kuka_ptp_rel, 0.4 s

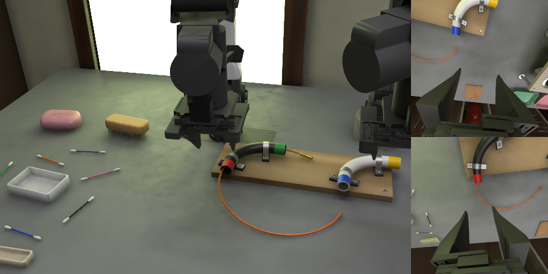R joints 10 -5 111 72 90 5, 266 -257 110, 1 1 -100, -9 100 1, 52. L joints 48 29 65 88 90 49, 277 13 135, -2 4 -100, -1 100 4, 75. Camera 867 -70 493, -81 -28 -51, -30 95 -5

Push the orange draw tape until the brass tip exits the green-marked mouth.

R: PTP_REL {A1 0.00, A2 0.00, A3 0.00, A4 0.46, A5 0.00, A6 -0.16}
R: GRIP(52.0)
